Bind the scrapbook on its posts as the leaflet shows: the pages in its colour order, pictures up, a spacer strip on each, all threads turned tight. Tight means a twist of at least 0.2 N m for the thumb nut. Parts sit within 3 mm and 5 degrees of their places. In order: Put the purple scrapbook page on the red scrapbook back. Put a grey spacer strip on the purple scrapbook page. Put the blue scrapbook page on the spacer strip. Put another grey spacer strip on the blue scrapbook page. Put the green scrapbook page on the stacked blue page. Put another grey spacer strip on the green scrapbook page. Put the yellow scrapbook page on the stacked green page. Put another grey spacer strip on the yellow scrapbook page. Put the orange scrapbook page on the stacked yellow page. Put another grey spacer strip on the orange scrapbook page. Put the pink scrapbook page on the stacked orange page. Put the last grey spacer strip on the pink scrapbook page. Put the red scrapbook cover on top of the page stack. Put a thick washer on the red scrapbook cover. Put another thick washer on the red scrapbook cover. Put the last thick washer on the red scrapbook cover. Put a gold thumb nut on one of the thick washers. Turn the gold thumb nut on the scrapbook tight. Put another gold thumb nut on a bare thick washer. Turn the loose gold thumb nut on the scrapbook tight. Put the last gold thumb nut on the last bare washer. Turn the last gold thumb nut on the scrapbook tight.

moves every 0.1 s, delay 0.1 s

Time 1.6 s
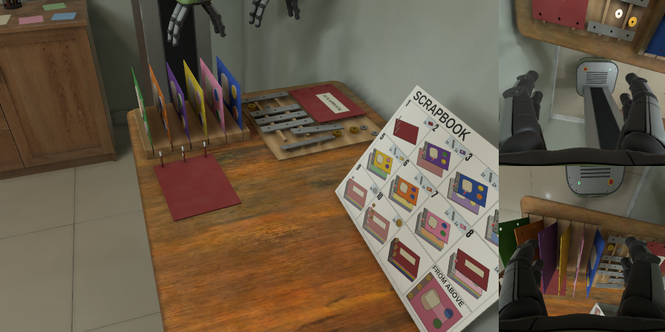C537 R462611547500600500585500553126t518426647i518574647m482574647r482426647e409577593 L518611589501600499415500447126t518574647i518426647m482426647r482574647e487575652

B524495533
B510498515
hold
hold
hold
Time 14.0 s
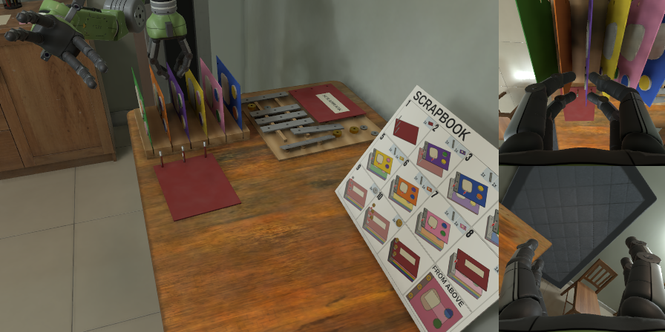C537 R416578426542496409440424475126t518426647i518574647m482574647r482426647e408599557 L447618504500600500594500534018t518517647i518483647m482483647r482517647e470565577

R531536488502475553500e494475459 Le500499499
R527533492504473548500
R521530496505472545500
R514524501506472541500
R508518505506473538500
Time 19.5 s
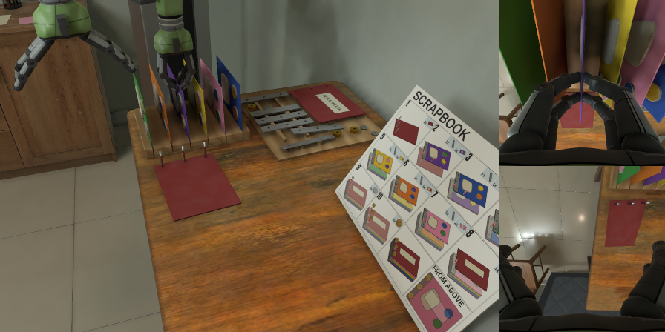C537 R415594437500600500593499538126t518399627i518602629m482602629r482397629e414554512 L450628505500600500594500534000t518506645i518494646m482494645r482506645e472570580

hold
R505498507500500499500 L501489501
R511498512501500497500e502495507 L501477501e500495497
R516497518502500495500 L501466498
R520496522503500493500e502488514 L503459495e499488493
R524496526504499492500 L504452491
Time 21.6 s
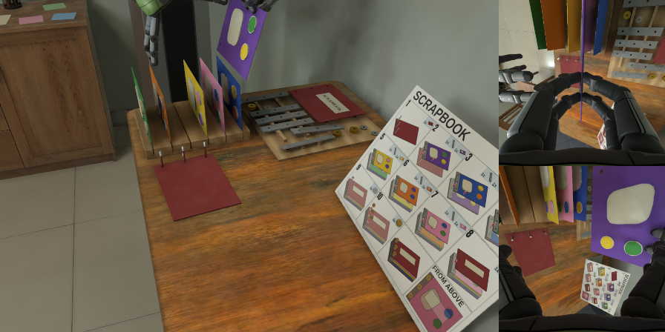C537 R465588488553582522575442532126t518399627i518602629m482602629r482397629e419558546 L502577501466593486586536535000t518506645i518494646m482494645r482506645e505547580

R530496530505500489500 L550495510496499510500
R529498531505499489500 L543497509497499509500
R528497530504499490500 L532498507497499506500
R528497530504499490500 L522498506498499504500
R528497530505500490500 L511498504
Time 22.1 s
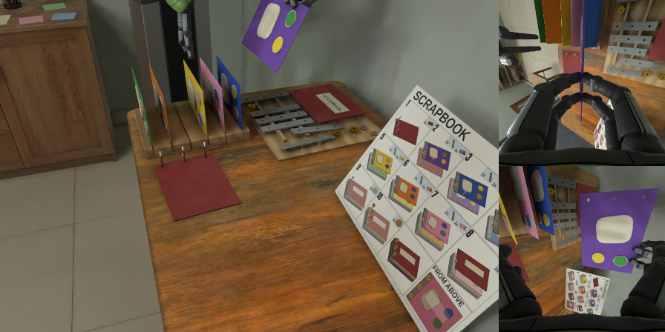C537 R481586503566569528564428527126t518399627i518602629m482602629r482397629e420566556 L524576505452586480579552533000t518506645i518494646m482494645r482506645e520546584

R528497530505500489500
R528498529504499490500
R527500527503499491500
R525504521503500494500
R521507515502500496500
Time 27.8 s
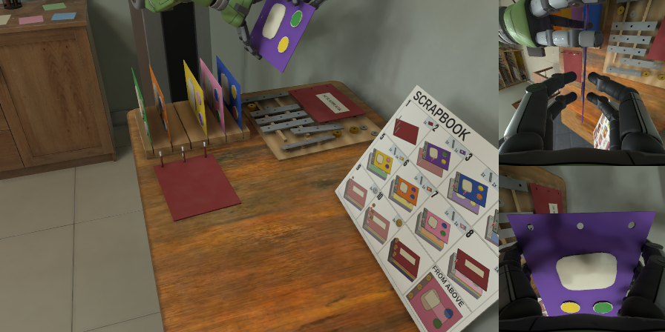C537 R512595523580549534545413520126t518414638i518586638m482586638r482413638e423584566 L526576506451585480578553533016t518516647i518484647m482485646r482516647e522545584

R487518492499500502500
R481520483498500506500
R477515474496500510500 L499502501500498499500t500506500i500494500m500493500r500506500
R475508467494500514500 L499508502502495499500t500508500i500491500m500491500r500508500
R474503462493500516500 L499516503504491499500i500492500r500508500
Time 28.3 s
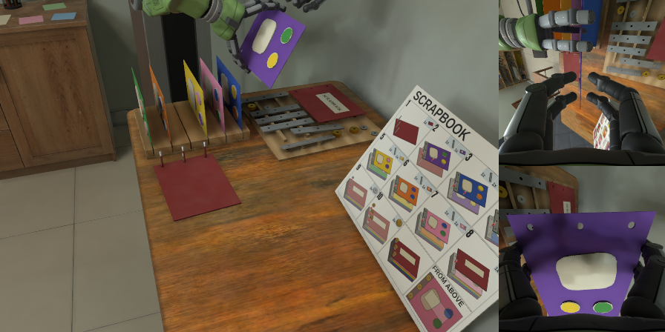C537 R504603516576556533551417523126t518413638i518585638m482585638r482413638e423584563 L526576506452585479578553534018t518517647i518483647m482484646r482517647e522546584

R474502461492501517500 L498522504505487498500
R474504461492501518500 L498527505506485497500
R474507462492500518500t500529510i500456511r500550512 L498528505506484497500
R474510462493500517500 L498529505506483497500
R475513462492501517500 L498530505507482497500
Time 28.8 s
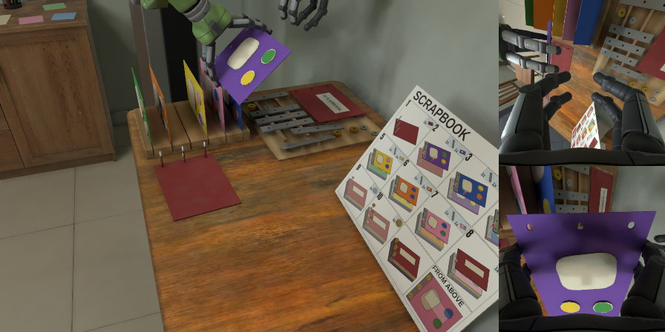C537 R490607495556579524573439532126t518413638i518585638m482585638r482413638e427576549 L526588507460589477569546556033t518524647i518475647m482476646r482524647e518555588

R475517462492501517500 L498530505507482497500
R476521463492500517500 L498530505506483497500
R477524464492500517500 L498530505506483497500
R477526465492501516500 L498530505507482497500
R477527466492501515500 L498530504507482497500
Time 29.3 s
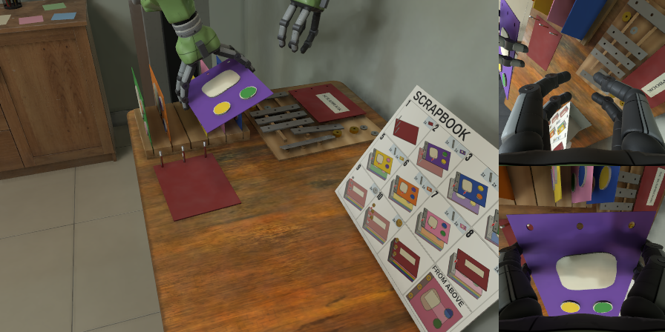C537 R477617474530594514586467538126t518413638i518585638m482585638r482413638e431573537 L525605509472593477549534580033t518524647i518475647m482476646r482525647e513565592

R478528466492501515500 L498530504506483496500
R480530469492500514500 L498530505506483496500
R483531474493500512500 L498530505506482497500
R487533481494500509500 L498530504506482497500
R491533488496500506500 L498530505507482497500
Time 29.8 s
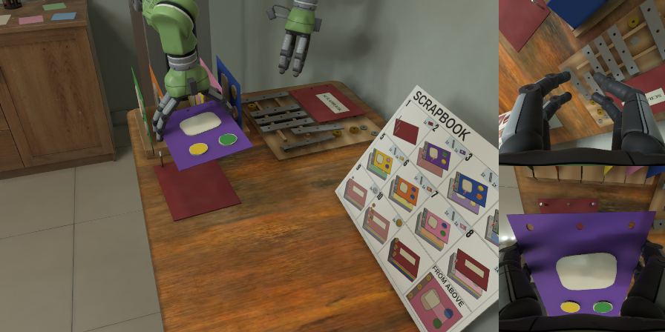C537 R465634457506600504592493540126t518413638i518585638m482585638r482413638e434575527 L524621510484597482522521595033t518524647i518475647m482476646r482525647e509571594

R496529494497500504500t500530510i500457511m500457511r500551512 L498529505507483497500
R499522498 L498530504506483496500
R500514500 L499530504506483496500
R500506502 L498530505506483497500
L499527504505483497500
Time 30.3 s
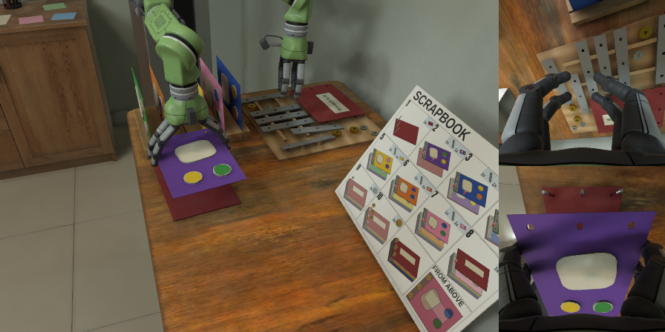C537 R463647452499600501592500540126t518414638i518586638m482585638r482413638e436577524 L524638512494599491491508599033t518524647i518475647m482476646r482525647e506574592

L499526504505484497500
L499521503504487497500
L499515503503491498500
L499508503502495499500
hold
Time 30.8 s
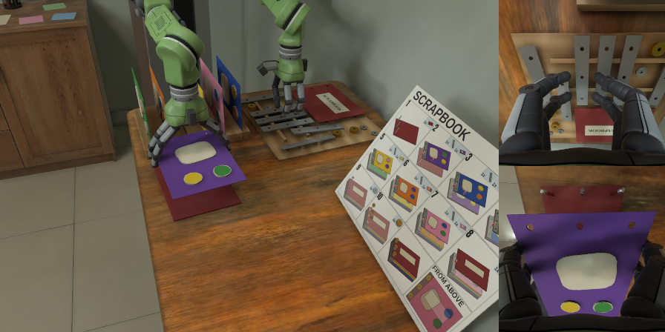C537 R463648452499600500592500540126t518414638i518586638m482586638r482413638e436577525 L523650513500600500466500594033t518524647i518475647m482476646r482525647e505575588

L500500502
L500499501499500500500
hold
hold
hold
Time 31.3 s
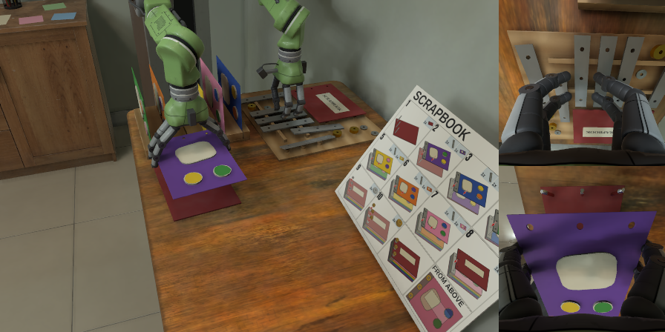C537 R463648453500600500592500540126t518414638i518586638m482586638r482413638e436577525 L523651513500600500465500594033t518524647i518475647m482476646r482525647e505575588

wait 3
Ri500458511r500552512
hold
R500500502
R498505507e501498498 Le501505499
R496511513
R494516518
R493518520499501500500 L500499502
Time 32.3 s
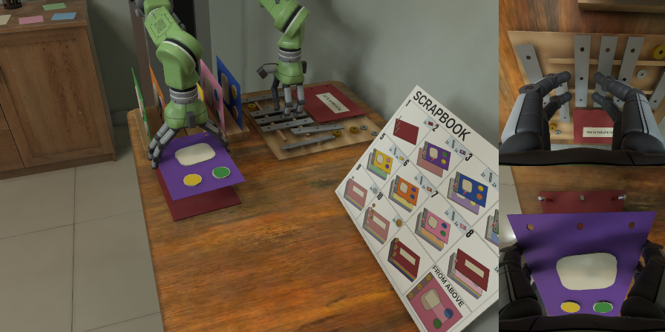C537 R462651456500600500592500540126t518414638i518586638m482586638r482413638e435578527 L523651513500600500465500594033t518524647i518475647m482476646r482525647e505576588

R494516518
R496512514
R498507508
Re498510503
hold
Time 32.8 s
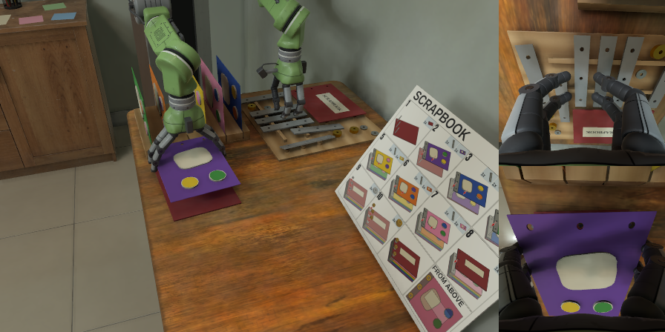C537 R459658462499600500592501539126t518414638i518586638m482586638r482413638e432585534 L523651513500600500465500594033t518524647i518475647m482476646r482525647e505576588

hold
hold
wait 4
R500499502
R500500502499500501500
R501501502
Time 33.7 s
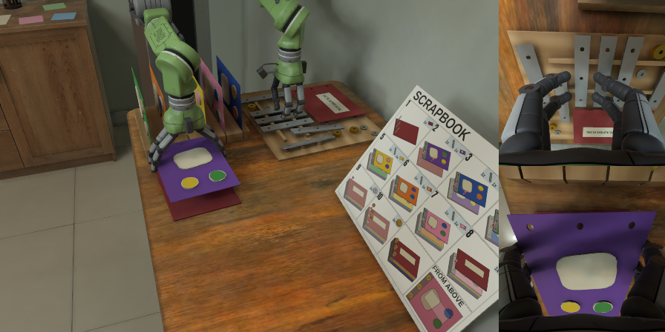C537 R459658462499600500592501539126t518414638i518586638m482586638r482413638e432586534 L523651513500600500465500594033t518524647i518475647m482476646r482525647e505576588

R501501501t500531510m500458511r500553512
R500502501
R500503501
R500504502
R500504502
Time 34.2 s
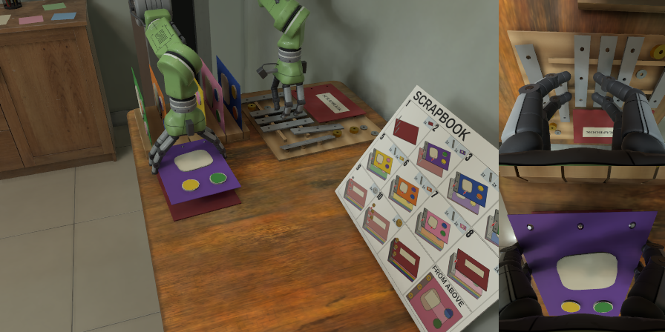C537 R459660462499600499592502539126t518414638i518586638m482586638r482414638e432586534 L523651513500600500465500594033t518524647i518475647m482476646r482525647e505576588

R500507502
R500509501
R500511501
R500512501
R500509502
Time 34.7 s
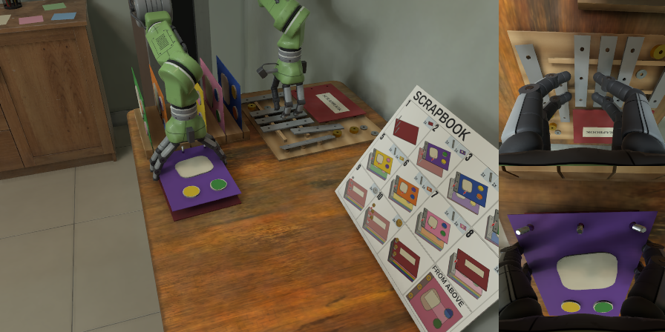C537 R459666462499600499592502539126t518414638i518586638m482586638r482414638e433586533 L523651513500600500465500594033t518524647i518475647m482476646r482525647e505576588

R501503501
R500501502
hold
hold
hold
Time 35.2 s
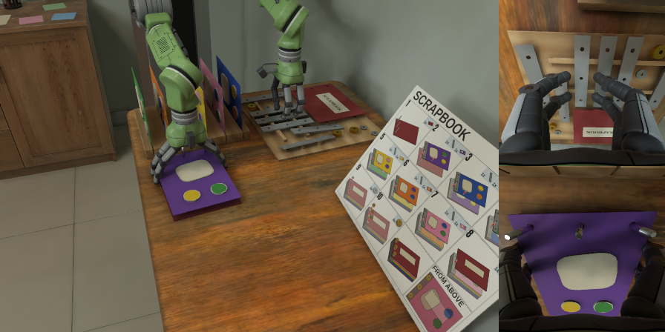C537 R459668462499600499592502539126t518414638i518586638m482586638r482414638e433587533 L523651513500600500465500594033t518524647i518475647m482476646r482525647e505576588

Rt500522508i500468511m500468511r500539511
Rt500507503i500490505m500489505r500513506
Rt500499500i500501500m500501500r500499500
Rt500499499i500501499m500501499r500499499
Rt500499499i500501500m500501500r500499499
Rt500499498i500501499m500501499r500499499
Rt500493494i500505497m500506497r500494497
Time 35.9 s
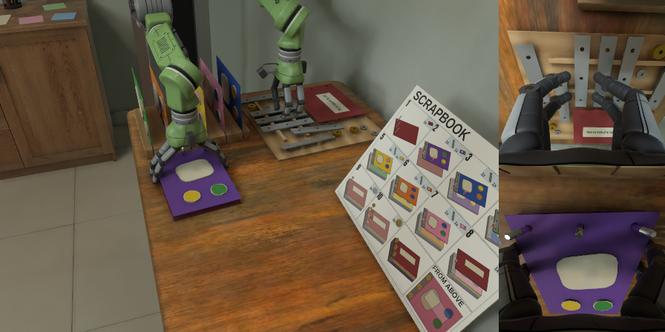C537 R459668462499600499592502539126t518412637i518590636m482590636r482411636e433587533 L523651513500600500465500594033t518524647i518475647m482476646r482525647e505576588

Rt500488490i500511493m500512493r500488493
Rt500490493i500510494m500510494r500491494
Rt500495497i500506497m500505497
R500497501 L500500502t500497500i500503500m500502500r500497500
R500488501r500498499 L501507502t500495500i500505500m500504500r500495500
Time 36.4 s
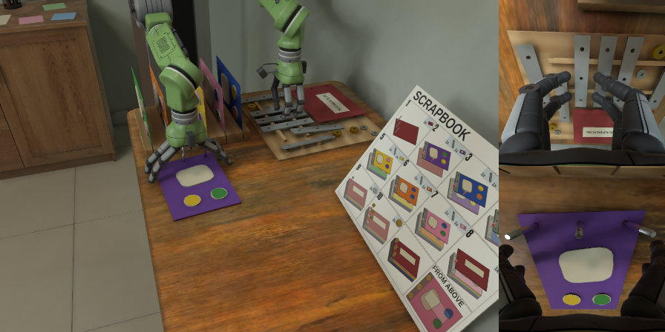C537 R459668462499600499592502539126t518401628i518600630m482600630r482402631e433587533 L523651513500600500465500594033t518524647i518475647m482476646r482525647e505576588

R500477502 L502515502
R501464502e500499504 L502518503t500498499i500503499r500497499
R501456504t500498498i500502498m500502498r500498498e500497504 L501516503t500494498i500509497m500508498r500491497
R503450509e501496506 L500513502t500499500i500502500m500501500r500498500
R506448516 L500510501t500496500i500506499m500505499r500494499
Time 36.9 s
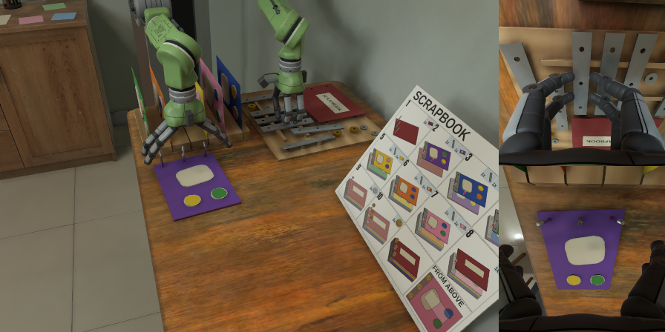C537 R460652463499600498592502539126t518400628i518601630m482601630r482399630e432587536 L524659514500600500465500594018t518517645i518483645m482482645r482517645e505578587

R508449521 L500506502t500503501i500496501m500497501r500504501
R508450522502500500500 L500501502i500496501m500498501r500503501
R507454520 Lr500504501
R507460518 Li500495502
R505470514 Li500495502
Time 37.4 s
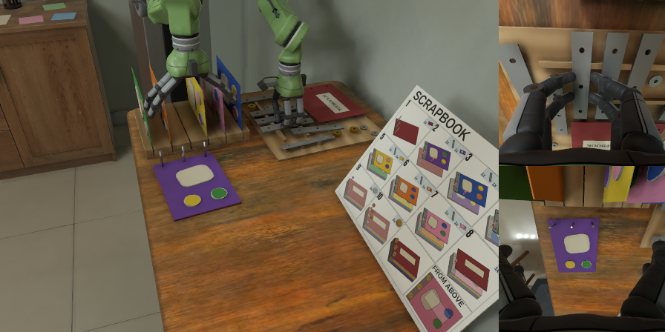C537 R463627473499600498592501539126t518399627i518602629m482601630r482400630e432582542 L524661514500600500465500594020t518519646i518483645m482481646r482519646e506578586

R504479510 Li500494502
R502489505 Li500494502
R501495502501500500500
Li500501500
Lt500498500i500504499m500502500r500498500
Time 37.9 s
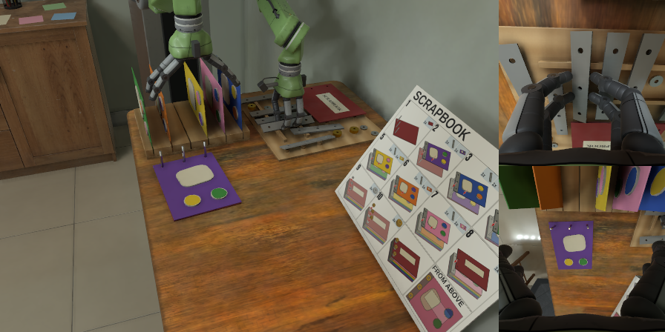C537 R464619476499600500592501539126t518399627i518602629m482601630r482400630e433578543 L524661514500600500465500594026t518519646i518478647m482481646r482519646e506578586

Lt500496500i500510499m500504500r500495500
Li500506499
Lt500501500i500505500m500505500r500501500
Li500505500m500505500r500501500
Lm500505500
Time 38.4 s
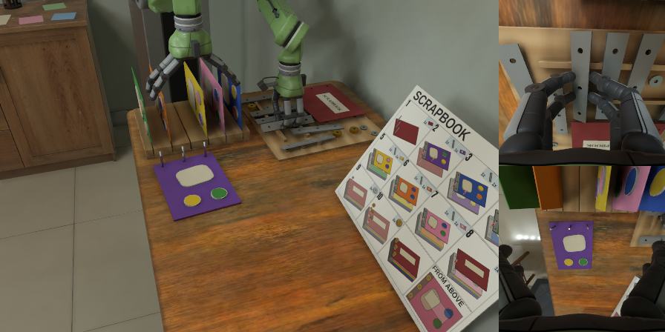C537 R464619476499600500592501539126t518399627i518602629m482601630r482400630e433578543 L524661514500600500465500594020t518519647i518483647m482483647r482519647e506578586

Li500506500m500506500
Lt500495498i500506497m500506497r500492497
Lt500490497i500511495m500511495r500485495
Lt500486495i500516492m500516492r500480492
Lt500489496r500482493
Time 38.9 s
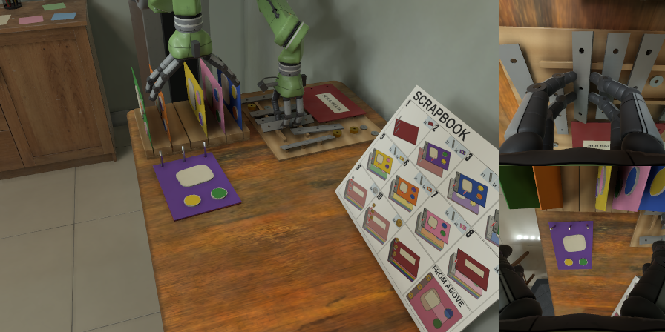C537 R464619476499600500592501539126t518399627i518602629m482601630r482400630e433578543 L524661514500600500465500594005t518512644i518492644m482492644r482510644e506578586

Lt500493498i500511495m500511495r500489496
Li500508497m500510496
hold
hold
Lt500496498i500507497m500509496
Lt500497499i500505498m500508497r500493498
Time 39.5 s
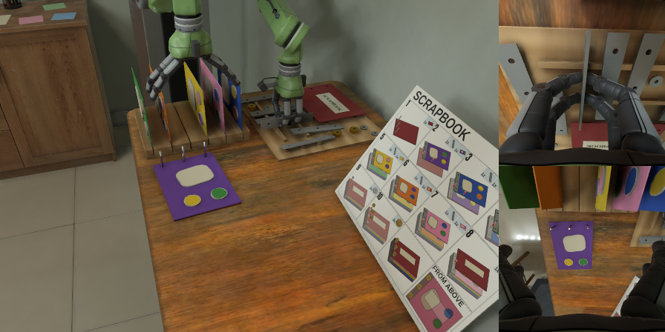C537 R464619476499600500592501539126t518399627i518602629m482601630r482400630e433578543 L524661514500600500465500594000t518510644i518495644m482493644r482509644e506578586

Li500504499m500506498r500494498
L501497500498500499500t500498499i500503499r500495498
L501496498496500498500m500505498
L501497498492500497500r500496498
L501499499489500496500t500499500i500503499
L501500500488500496500
R500499502 L500499500488500496500i500502499m500505498
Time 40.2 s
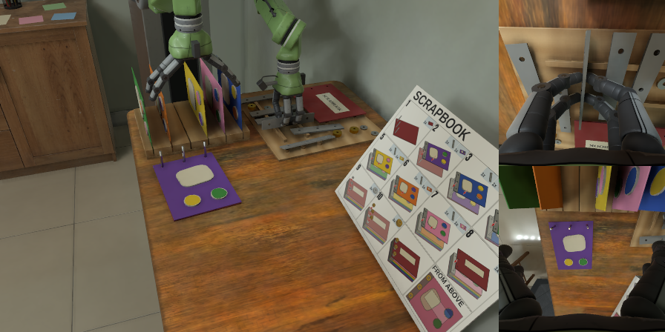C537 R464619476499600500592501539126t518399627i518602629m482601630r482400630e433578543 L524661512505599488465513593001t518511645i518494644m482493644r482509644e503584595

L500501500490500497500t500498499m500504498
L500503500493500498500t500499499m500503499r500497499
Li500501500m500501500r500499500
L500500501t500501500i500499500m500499500r500501500
L499497503t500502500m500499500r500502500
